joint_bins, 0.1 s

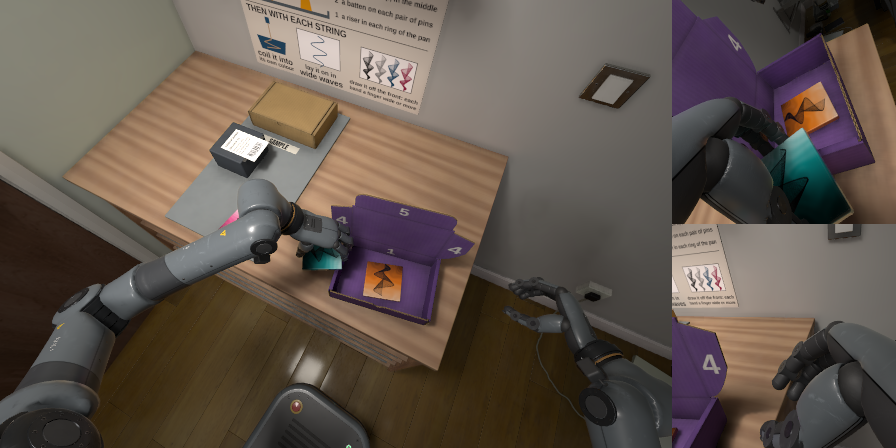R joints 23 61 -26 104 87 -37 29, 623 -195 1008, 0 71 -70, 99 10 10, 30, tips 17 24 123, 26 70 124, 6 70 124, -15 70 121. L joints 14 50 -17 120 66 -73 -17, 516 191 960, -1 0 -100, -55 83 1, 85, tips 17 7 124, 28 -94 124, 6 -95 125, -17 -94 121. Torso joints 712. Base. Camera 321 5 1636, 36 27 -89, 55 -84 -3

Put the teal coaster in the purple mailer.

128 128 128 128 128 128 128 80 128 128 128 128 128 128 128 128 128 128 128 128 139 120 117 122 123 128 129 186 128 128 128 128 128 128 128 128 128 128 128 128 128 128 128 128
